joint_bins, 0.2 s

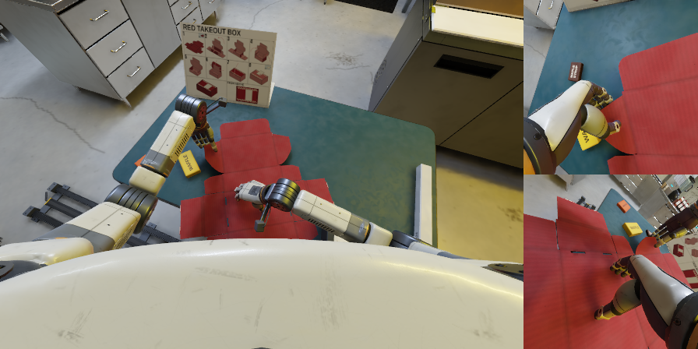R joints 15 23 -62 107 22 -55 3, 358 40 767, 2 1 -100, 50 87 2, 88, tips 15 -5 125, 21 99 125, 4 99 126, -12 99 122, -28 99 105. L joints 33 17 -28 74 21 -89 53, 586 194 806, -35 -26 -90, -77 -46 43, 29, tips 15 -24 124, 21 -67 125, 4 -69 125, -12 -71 122, -28 -72 109. Torso joints 765. Base. Head 0 62. Camera 113 1 1457, 47 0 -88, 0 -100 0

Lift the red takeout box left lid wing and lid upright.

128 128 128 128 127 128 128 228 128 128 128 128 128 128 128 128 127 128 128 128 128 128 128 145 120 128 97 135 115 118 75 128 128 128 128 128 128 128 128 128 128 128 128 128 128 128 128 128 128 128 128 128
